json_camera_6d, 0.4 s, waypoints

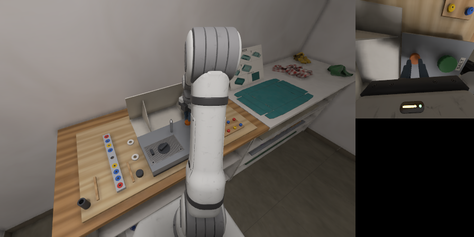R 58 -4 802, 0 73 69, 67 52 -54, 18. Base. Camera 660, 0 -73 -69
{"arm": {"position": [0.058, -0.004, 0.802], "rotation": [0.746, -0.457, 0.484, 0.666, 0.515, -0.540], "gripper": 0.018}, "base": [0.000, 0.000, 0.000]}

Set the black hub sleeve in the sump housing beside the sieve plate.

{"arm": {"position": [-0.014, 0.055, 0.683], "rotation": [0.559, -0.570, 0.603, 0.829, 0.385, -0.405], "gripper": 0.043}, "base": [0.000, 0.000, 0.000]}
